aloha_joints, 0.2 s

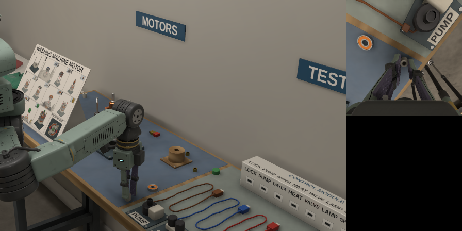R joints 113 96 -77 127 -78 96 -104, 470 -281 31, 0 0 -100, -87 -49 0, 16. Torso joints 606. Base. Camera -238 -1306 791, 60 70 -38, 77 -64 4
[1.978, 1.675, -1.350, 2.220, -1.354, 1.680, -1.817, 0.13, 0.606, 0.000, 0.000, 0.000]

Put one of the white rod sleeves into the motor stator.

[1.975, 1.687, -1.328, 2.215, -1.331, 1.691, -1.814, 0.00, 0.606, 0.000, 0.000, 0.000]
